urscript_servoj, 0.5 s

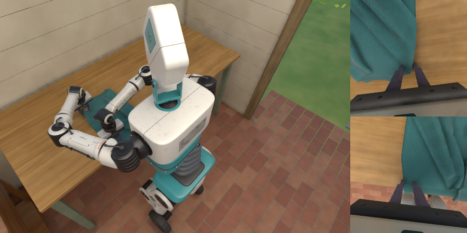R joints 84 -15 -100 81 -93 81 -81, 316 153 14, -3 -1 -100, -3 -100 1, 30. L joints 82 23 -95 65 -104 62 -135, 659 140 17, 34 -7 -94, 3 100 -7, 36. Torso joints 335. Base. Camera -301 388 1053, 39 -46 -79, -74 -67 2
servoj([1.4583, -0.2683, -1.7474, 1.4114, -1.6235, 1.4180, -1.4220]) # right
rq_move(195) # right
servoj([1.4335, 0.3982, -1.6656, 1.1266, -1.8191, 1.0822, -2.3586]) # left
rq_move(183) # left
set_torso([0.335])
set_base([0.000, 0.000, 0.0000])

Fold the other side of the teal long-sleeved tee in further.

servoj([1.4532, -0.2659, -1.7525, 1.4063, -1.6217, 1.4180, -1.4291]) # right
rq_move(215) # right
servoj([1.4277, 0.3932, -1.6689, 1.1231, -1.8254, 1.0734, -2.3535]) # left
rq_move(207) # left
set_base([0.000, 0.000, 0.0002])
